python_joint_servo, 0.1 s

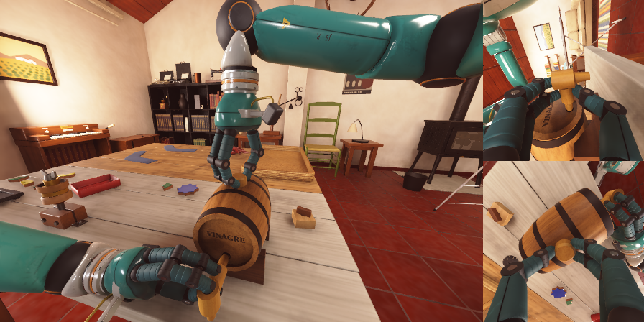R joints 88 52 -59 107 -96 96 138, 462 -116 178, 1 1 -100, -41 91 1, 21, tips 0 -19 144, 12 18 145, -12 19 145. L joints 83 33 -114 67 -155 -75 -159, 361 -38 71, -47 -88 7, 16 -16 -97, 17, tips 0 21 145, 12 -17 146, -12 -10 147. Torso joints 435. Base. Camera 191 -30 298, 91 -30 -30, -32 -95 0
right.servo_j([1.536, 0.910, -1.031, 1.876, -1.673, 1.679, 2.416])
right.gripper.move(0.021)
right.move_thumb(0.000, -0.019, 0.144)
right.move_index(0.012, 0.018, 0.145)
right.move_middle(-0.012, 0.019, 0.145)
left.servo_j([1.450, 0.575, -1.992, 1.163, -2.714, -1.305, -2.771])
left.gripper.move(0.017)
left.move_thumb(0.000, 0.021, 0.145)
left.move_index(0.012, -0.017, 0.146)
left.move_middle(-0.012, -0.010, 0.147)
torso.move(0.435)
base.move(0.000, 0.000, 0.000)

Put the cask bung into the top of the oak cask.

right.servo_j([1.521, 0.904, -1.042, 1.867, -1.682, 1.665, 2.405])
right.gripper.move(0.006)
right.move_thumb(0.000, 0.012, 0.128)
right.move_index(0.012, -0.005, 0.136)
right.move_middle(-0.012, -0.005, 0.136)
left.servo_j([1.454, 0.564, -1.988, 1.139, -2.712, -1.314, -2.757])
left.gripper.move(0.002)
left.move_thumb(0.000, -0.001, 0.136)
left.move_index(0.012, 0.000, 0.139)
left.move_middle(-0.012, 0.010, 0.137)
